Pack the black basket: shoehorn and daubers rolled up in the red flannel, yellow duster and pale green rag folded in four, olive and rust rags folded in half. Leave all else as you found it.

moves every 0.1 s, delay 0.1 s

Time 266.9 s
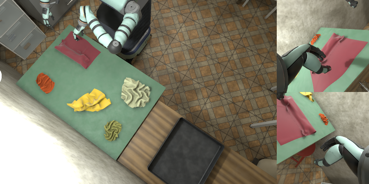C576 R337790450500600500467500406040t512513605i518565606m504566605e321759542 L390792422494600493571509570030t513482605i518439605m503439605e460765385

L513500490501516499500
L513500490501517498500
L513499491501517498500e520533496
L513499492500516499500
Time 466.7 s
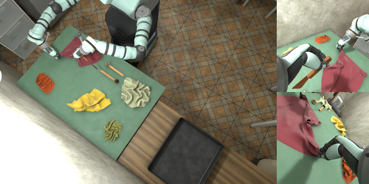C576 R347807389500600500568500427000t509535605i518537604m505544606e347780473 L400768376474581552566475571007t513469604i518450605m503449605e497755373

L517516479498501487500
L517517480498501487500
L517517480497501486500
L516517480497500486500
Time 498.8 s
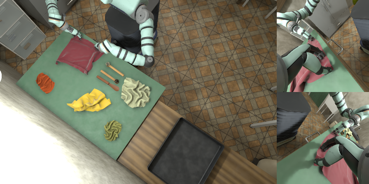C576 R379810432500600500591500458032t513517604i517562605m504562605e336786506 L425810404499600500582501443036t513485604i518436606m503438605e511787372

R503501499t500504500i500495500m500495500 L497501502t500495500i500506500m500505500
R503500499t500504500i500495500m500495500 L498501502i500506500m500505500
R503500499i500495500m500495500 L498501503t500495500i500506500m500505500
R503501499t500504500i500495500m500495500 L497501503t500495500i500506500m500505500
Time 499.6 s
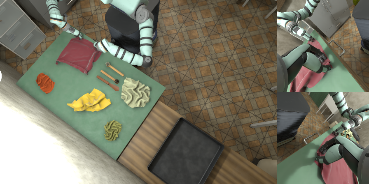C576 R382810431500600500591500458014t513523605i517551605m504551605e337786504 L423810405500600500582500443018t512480605i518449606m503450606e508787372

Rt500506500i500495500m500495500 Lt500493500i500507500m500506500
R501501500t500506500i500495500m500495500 Lt500492499i500508499m500506499
Rt500507500i500494500m500495500 Lt500492499i500505499m500506499
Rt500507500i500499500m500495500 Lt500493500i500502499m500505500
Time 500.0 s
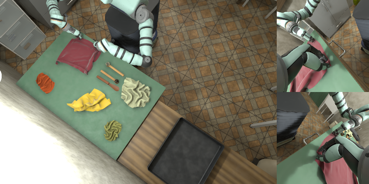C576 R382810431500600500591500458004t513529605i517547606m504545606e337786503 L422810406499600500582501443004t512471605i518453606m503456605e507787372

Rt500507500m500494500 Li500502499m500504500
Rt500507499m500494499 Lt500495500m500505500
Rt500507499i500499499m500498499 Lt500493499
Rt501514495i500489497m501495497 Lt501492499m500502499
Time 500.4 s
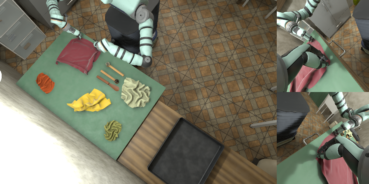C576 R383810431500600500591500458000t513533606i517548606m503542606e337786504 L423810406499600500582501443000t512468605i518455606m503459606e508787372

Rt502526487i499481492m501490494 Lt501489496i499507497m501505497
R500500501t504535479i498475487m501486492 L500501500500500499500t503476490i498515494m501510495
R500499501t504535479 L500499500t505466480i498522488m502514492
R500498501 Lt505464479i497522488m501515492
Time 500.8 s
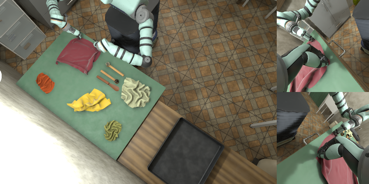C576 R382810431500600500591500458000t514535605i518544605m504542606e337786504 L422810406500600500582500443000t513466605i519458605m505459606e507787372

hold
R499492500499501499500 L501493498500500501500
R497485500499503499500 L501485496501500502500i497521488
R496481500499505498500 L501481494501499502500
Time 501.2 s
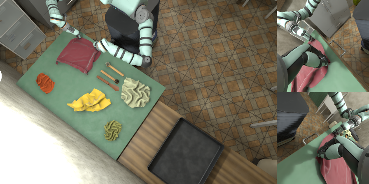C576 R381807431501600499590499456000t514535605i518544605m504542606e336784504 L422807405499600501582501443000t511465605i518458605m503460606e508785371

R496481500499505498500 L501481493501499502500
R495482499499505498500 L501483494502499502500m503516490
R496484499499504498500 L501485495
R498489500499502499500 L501490497500499501500
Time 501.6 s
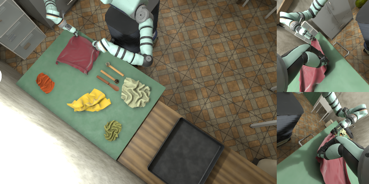C576 R379799430504600498586496450000t514535605i518544605m504542606e336780506 L422800402496600503583505444000t510462604i518458605m502457608e509782371

hold
Lm503518489
L500499500500500500500
hold
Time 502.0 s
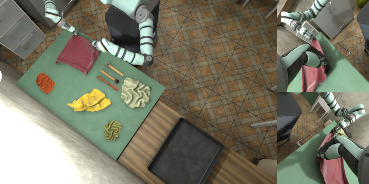C576 R379798430504600497586495449000t514535605i518544605m504542606e336780506 L422799401496600503583505444000t510461603i518461604m502456608e509781371

hold
hold
hold
Lt506475484i498514492
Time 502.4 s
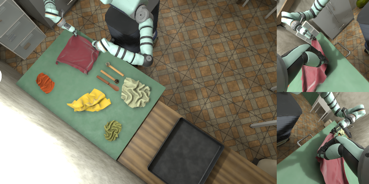C576 R379798430504600497586495449000t514535605i518544605m504542606e336780506 L422799401496600503583505444000t511455601i517466601m502457608e509781371

hold
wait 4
L501498501
hold
R500496500500501500500 L500496500
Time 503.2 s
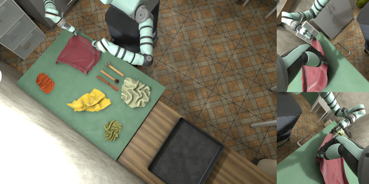C576 R379799430504600497586495449000t514535605i518544605m504542606e336780506 L422799401496600503583505444000t511455601i517466602m502457608e509781371

R498488496498501500500 L498488495499500502500
R496479492495501500500 L496479491498499504500
R494471489494502500500 L495472488498499506500
R493467488493502500500 L494467486498499507500
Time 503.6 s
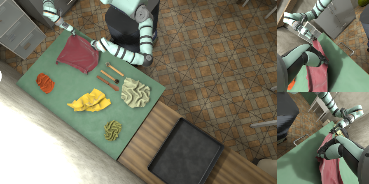C576 R377790426504600491585492448000t514535605i518544605m504542606e336777504 L420791398490600501583509445000t511455601i517466602m502457608e508778371

R493466487493502500500 L494466485497499507500
R493466487493503500500 L493465484497499507500
R493465487492503500500 L493465484497499507500
R492465487492503499500 L493465485497499507500
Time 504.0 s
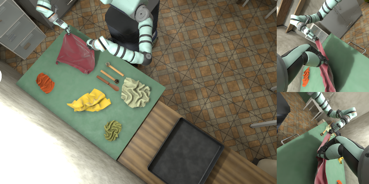C576 R373776420504598481583486446000t514535605i518544605m504542606e336772500 L417776390480598497582515445000t511455601i517466602m502457608e506772370

R492466486493502499500 L493466484497499507500
R492467485493502500500 L492467483497499507500
R490469482493502501500 L490469481497499506500
R487471480493502501500 L488471479497498505500
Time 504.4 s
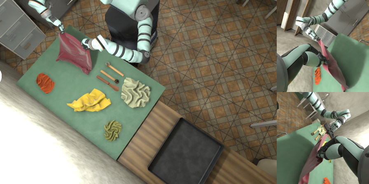C576 R369762412504596471581480445000t514535605i518544605m504542606e338767493 L412762382471595493581521446000t511455601i517466602m502457608e501766371

R485473478493502501500 L486474478497498505500
R485475477494502501500 L485475477496498506500
R485475476494502501500 L485475476496498506500
R485475476494502502500 L485475476496499505500
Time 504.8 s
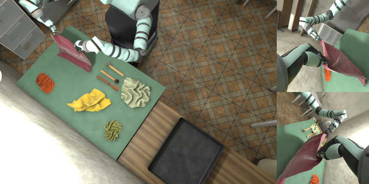C576 R362750401502593463580476445000t514535605i518544605m504541606e342761484 L405751371464593488581524447000t511455601i517465602m502457608e493761372

R485475477494502502500 L485475476496499505500
R484476477493502501500 L485475476496498505500
R485476477493502501500 L485476477497498506500
R485477478494502502500 L485477478497498505500
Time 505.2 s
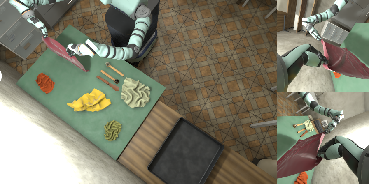C576 R355740390501589455579472446000t514535605i518544605m504541606e348753474 L398740360458589484580528446000t511455601i517465602m502457608e483754376

R487478480495502502500 L487479480496498505500
R489481483495501502500 L489481483497498504500
R491484485495501502500 L491483485497498504500
R493487489497502501500 L493487489
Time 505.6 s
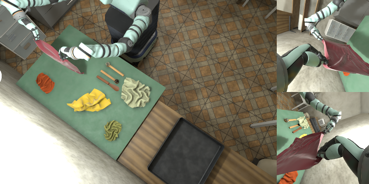C576 R349732382499586449579470447000t514536605i518544605m504541606e359742465 L392732351453586480579531447000t511454601i517465602m502457608e474744383

L497493495
R502497501499501501500 L501497500499499501500
R501500502
hold
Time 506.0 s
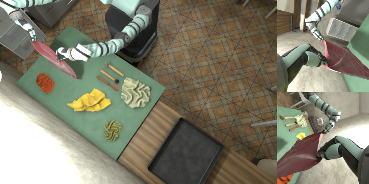C576 R348730380498585448579469447000t514536605i518544605m504541606e365736463 L391730349452585479579531447000t511454601i517465602m502457608e472741385

hold
L502499503
hold
hold
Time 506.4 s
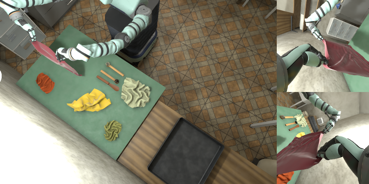C576 R348730380498585448579469447000t514536605i518544605m504541606e365736463 L391730350452585479579531447000t511454601i517465602m502457608e472741385

hold
hold
hold
hold
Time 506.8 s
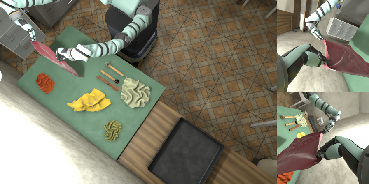C576 R348730380498585448579469447000t514536605i518544605m504541606e365736463 L391731349452585479579531447000t511454601i517465602m502457608e472741385

hold
hold
hold
hold
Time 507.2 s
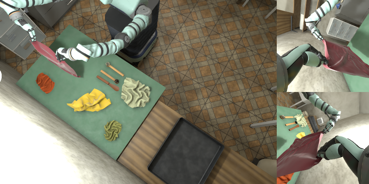C576 R348730380498585448579469447000t514536605i518544605m504541606e365736463 L391731349452585479579531447000t511454601i517465602m502457608e472741385

hold
hold
hold
hold
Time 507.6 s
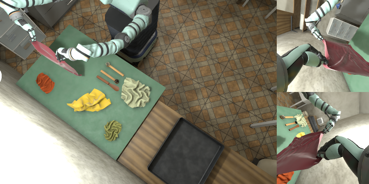C576 R348730380498585448579469447000t514536605i518544605m504541606e365736463 L391730349452585479579531447000t511454601i517465602m502457608e472741385

hold
hold
B503500500
B512500500
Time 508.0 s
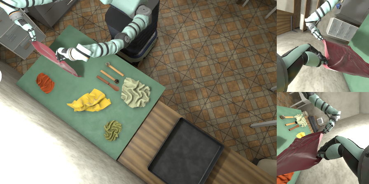C576 R348730380498585448579469447000t514536605i518544605m504541606e365736463 L391730349452585479579531447000t511454601i517465602m502457608e472741385

B523500500
B529500500
B526500500
B516500500
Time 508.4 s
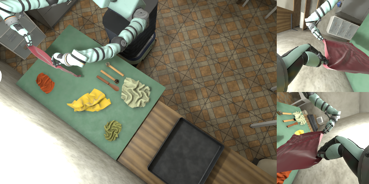C576 R340732369498586448579469446000t514536605i518544605m504541606e359736454 L383732339453586479579531448000t511454601i517465602m502457608e465741376

hold
hold
hold
R502505502
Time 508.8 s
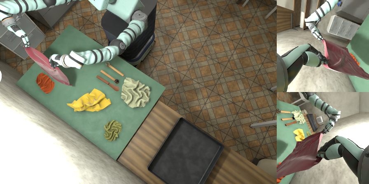C576 R341729370498585447579469447000t514536605i518544605m504541606e358736453 L385729340452585478579531447000t511454601i517465602m502457608e465741375

hold
hold
hold
hold
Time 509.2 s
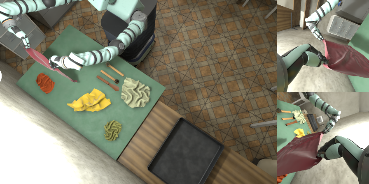C576 R340730369498585448579469447000t514536605i518544605m504541606e356737454 L383731339452585479579531447000t511454601i517465602m502457608e465741375

R503499503
R502500502
hold
hold
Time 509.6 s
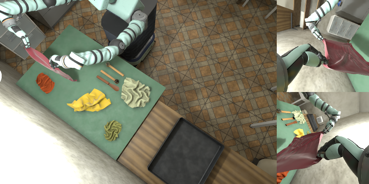C576 R341730369498585448579469447000t514536605i518544605m504541606e357736453 L384731339452585479579531447000t511454601i517465602m502457608e465741375

L502498503
R503500504
hold
hold
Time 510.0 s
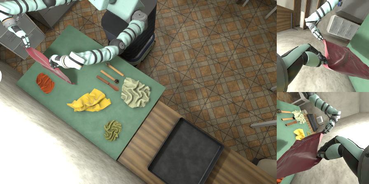C576 R341730370498585448579469447000t514536605i518544605m504541606e356737454 L384730339452585479579531447000t511454601i517465602m502457608e465741375

R499509499500501501500 L499509498499500499500
R496518496501502502500 L497518496498500498500
R499524501502501502500 L500522501498500497500
R506524509503501502500 L506522509499500496500
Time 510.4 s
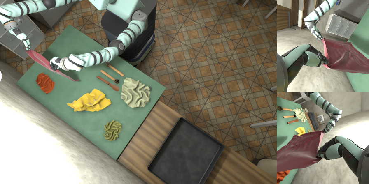C576 R339737368495586449579472445000t514536605i518544605m504541606e352744454 L383737338455586477580528447000t511454601i517465602m502457608e465746373

R511521516504501501500 L511520516501501496500
R515518520505500500500 L514518521502501495500
R516518521506500499500 L515518521502501495500
R514519521506500499500 L515519520503501495500
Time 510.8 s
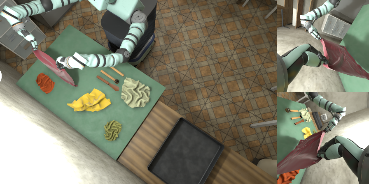C576 R345747376493589456578477442000t514536605i518544605m504541606e341757462 L388747345461589478581523447000t511454601i517465602m502457608e474756366

R513519519505499499500 L514519519503501495500
R513519519505499499500 L513519519503501495500
R514520519506499499500 L514519519503501495500
R514520519506499499500 L514519519503501496500
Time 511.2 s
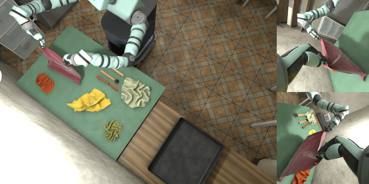C576 R350756384494592462578481441000t514536605i518544605m504541606e336763470 L394756353467593482583519447000t511454601i517465602m502457608e481763363

R513519519505499499500 L513519519503501496500
R513519518505499499500 L513520518502501495500
R513519518506499499500 L513520518502501495500
R513519519506499499500e495507514 L514519519503501495500
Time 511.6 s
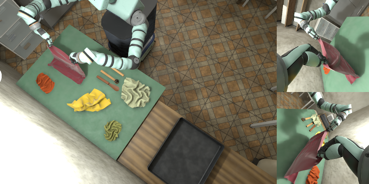C576 R356765392495595469578485440000t514536605i518544605m504542606e333768476 L399766361473595484583515446000t511454601i517465602m502457608e488768361

R513519518505499500500 L514519519503501496500
R513520518504499500500 L513519519502501496500
R513520518504499499500 L513520518502501496500
R513520518504499499500 L513520517502501496500
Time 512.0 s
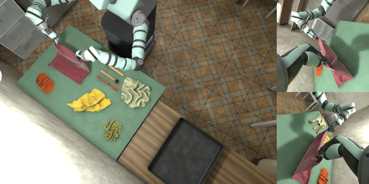C576 R361775400495597475579488440000t514536605i518544605m504542606e330772484 L405775369478597487583512446000t511454601i517465602m502457608e494772360

R513520518504499500500 L513520518501501496500
R513520518504499500500 L513519518501500497500
R513519518504500500500 L513519518502500497500
R512519518504500500500 L513520518502501496500
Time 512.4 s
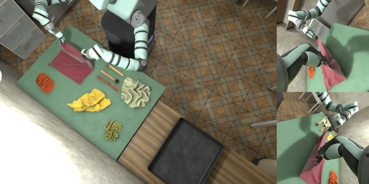C576 R367785408495598480579492440000t514536605i518544605m504542606e329775491 L410784377483598489584509446000t511454601i517465602m502457608e500776360

R513520518504499500500 L512520518501501496500
R513520518503499500500 L512520518501501497500
R513518519503499499500 L514518519502501497500
R514517520504499499500 L514517520502501496500
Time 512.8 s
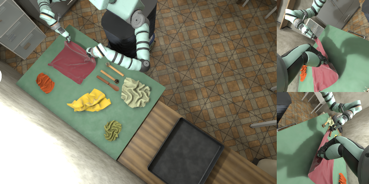C576 R372794416496599485580494440000t514536605i518544605m504542606e328778497 L416794385487599491583506445000t511454601i517465602m502457608e505780361

R514516520505499500500 L514516520502501496500
R515516520505499499500 L515516520502501496500
R515515520504499499500 L515516520502501496500
R515514520504498499500 L514515521502501497500
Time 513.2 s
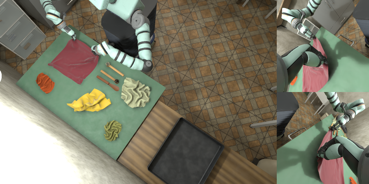C576 R379802425497600491581497441000t514536605i518544605m504542606e328779503 L422802394493600494583502444000t511454601i517465602m502457608e509782362

R513513519504499499500 L513513519502501497500
R512512517503499499500 L512511516502501497500
R510510514503499500500 L510509514502501497500
R508507511 L508507511
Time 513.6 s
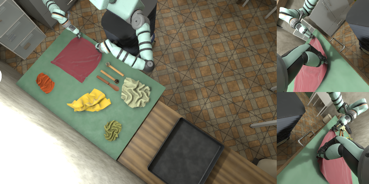C576 R384808432498600496582499442000t514536605i518544605m504542606e328780506 L427807401497600497582501443000t511454601i517465602m502458608e511784362

R505503506 L504504506
hold
L501499501
hold
R500499501501500499500 L501499501500500499500
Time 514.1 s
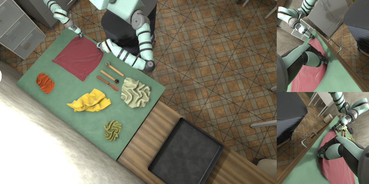C576 R385809434498600496582500442000t514536605i518544605m504542606e328780507 L428809403497600497582500443000t511454601i517465602m502458608e512785362

R500502501502500499500 L501501500502500498500
R500505500503500498500 L500504500503500498500
hold
L501502500
